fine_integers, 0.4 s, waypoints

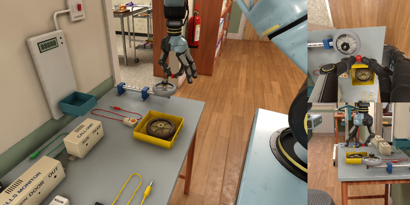R 538 -438 179, -1 0 -100, -100 1 1, 14, tips 0 -20 175, 30 95 176, 0 17 177, -30 94 176. Camera 194 363 563, 42 -74 -53, -88 -48 -2
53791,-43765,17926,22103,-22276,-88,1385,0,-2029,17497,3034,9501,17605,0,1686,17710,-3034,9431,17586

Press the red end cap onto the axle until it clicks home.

58719,-46019,16557,22144,-22287,17,34,0,-795,17028,3034,9513,17595,0,-212,16941,-3034,9444,17576
